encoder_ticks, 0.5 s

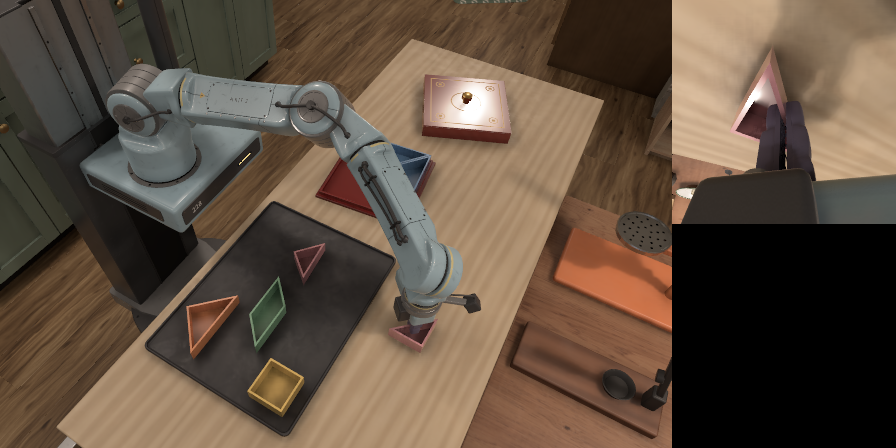R joints -13 75 -55 57 32 84 81, 735 -81 28, 0 0 -100, -67 74 0, 2. Torso joints 532. Base. Camera 818 -542 881, -30 55 -78, 87 50 1
1895,2904,1424,2694,2418,3005,2964,2,532,0,0,2048

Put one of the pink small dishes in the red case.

1847,2843,1396,2767,2398,3029,2907,0,532,0,0,2048
